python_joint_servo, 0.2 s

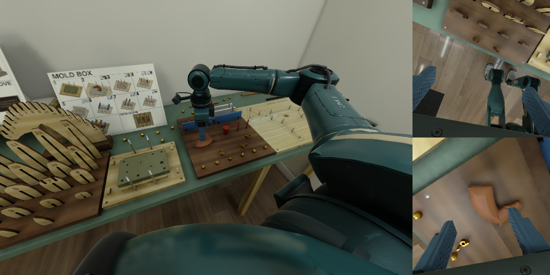R joints 92 52 -91 102 91 -91 -12, 463 -247 82, 0 -1 -100, 88 -47 0, 67. L joints -25 135 37 90 130 -93 25, 438 325 298, 0 0 -100, 0 -100 0, 110. Torso joints 373. Base. Head -31 43. Camera 100 -43 437, 62 -38 -68, -52 -85 0
right.servo_j([1.612, 0.909, -1.588, 1.785, 1.591, -1.592, -0.201])
right.gripper.move(0.067)
left.servo_j([-0.436, 2.360, 0.646, 1.571, 2.270, -1.617, 0.443])
left.gripper.move(0.110)
torso.move(0.373)
base.move(0.000, 0.000, 0.000)
head.move(-0.549, 0.750)

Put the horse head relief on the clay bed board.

right.servo_j([1.594, 0.911, -1.593, 1.790, 1.576, -1.575, -0.197])
head.move(-0.548, 0.750)
